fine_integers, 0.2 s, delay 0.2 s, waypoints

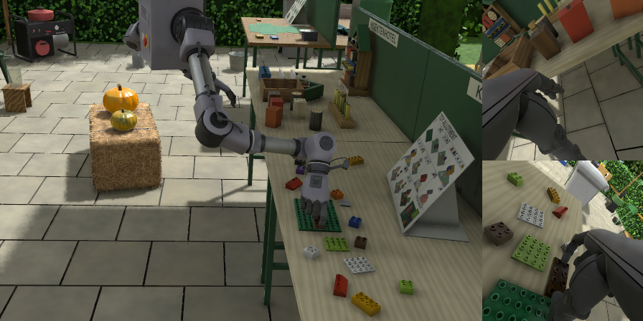R 299 -673 47, -2 -1 -100, -45 -89 2, 30, tips 15 16 110, 24 77 110, 5 44 63, -12 42 57, -28 40 51. L 344 484 25, 0 0 -100, -100 0 0, 96, tips 15 12 123, 26 -105 124, 5 -106 125, -16 -106 122, -40 -102 103. Base. Camera -353 -1859 819, 30 86 -40, 95 -31 4
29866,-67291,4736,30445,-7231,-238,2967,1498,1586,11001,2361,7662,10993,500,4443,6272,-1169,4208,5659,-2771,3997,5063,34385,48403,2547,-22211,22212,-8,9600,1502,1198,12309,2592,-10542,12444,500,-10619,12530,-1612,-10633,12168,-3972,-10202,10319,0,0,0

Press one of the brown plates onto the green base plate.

29872,-67287,4798,30460,-7045,-158,1450,1678,2481,10803,2262,6874,10718,500,4445,6263,-1147,4132,5710,-2737,3960,5139,34367,48389,2527,-22204,22215,-6,9600,1500,1195,12310,2592,-10540,12445,500,-10617,12531,-1612,-10632,12168,-3972,-10201,10319,1789,3455,2
